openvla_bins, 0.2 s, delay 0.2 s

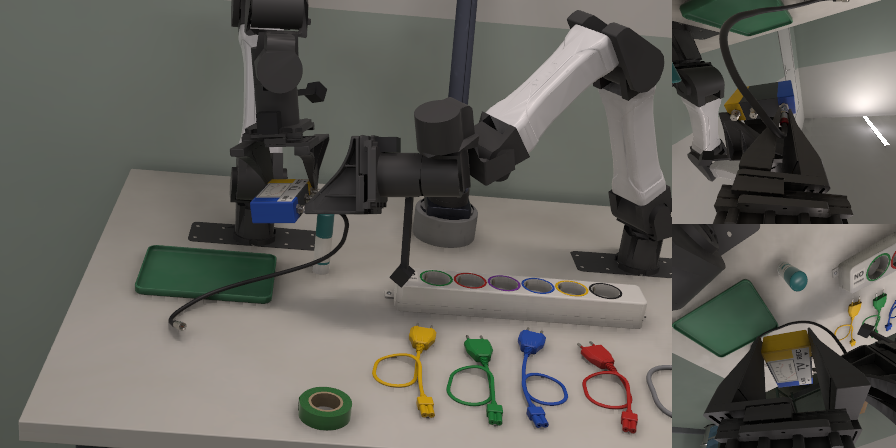R -60 -57 1558, 7 97 24, 97 0 -26, 60. L -28 -20 1470, -97 -1 25, -25 2 -97, 10. Camera 762, 8 -90 -42

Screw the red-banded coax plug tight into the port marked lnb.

127 128 128 128 128 129 168 127 128 128 49 128 149 0
